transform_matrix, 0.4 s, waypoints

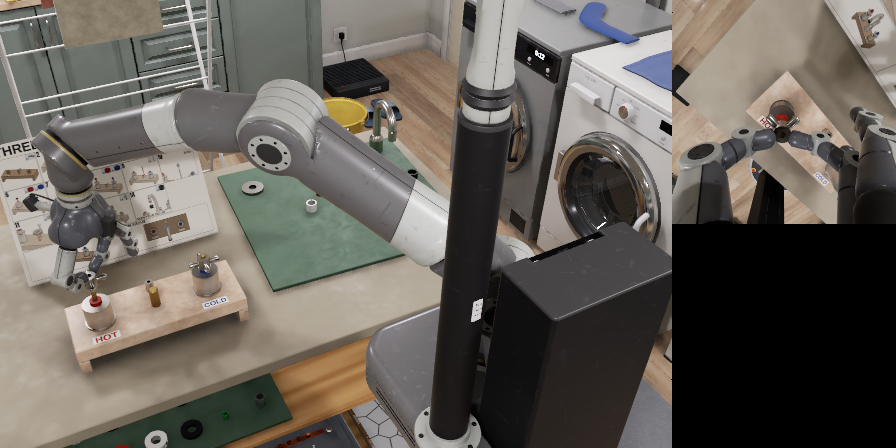R 547 519 176, 9 7 -99, 69 -73 1, 16, tips 0 -22 159, 30 95 177, 0 16 161, -30 94 176. Base. Camera -552 558 1054, 71 -35 -61, -45 -89 -2
matrix: 0.720 0.688 0.089 0.547 0.684 -0.726 0.074 0.519 0.116 0.007 -0.993 0.176; gripper: 0.016; thumb: 0.000 -0.022 0.159; index: 0.030 0.095 0.177; middle: 0.000 0.016 0.161; ring: -0.030 0.094 0.176
base: 0.000 0.000 0.000

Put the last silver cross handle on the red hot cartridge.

matrix: 0.722 0.685 0.099 0.547 0.682 -0.728 0.068 0.519 0.119 0.018 -0.993 0.148; gripper: 0.001; thumb: 0.000 -0.011 0.152; index: 0.030 0.094 0.177; middle: 0.000 -0.001 0.151; ring: -0.030 0.095 0.176
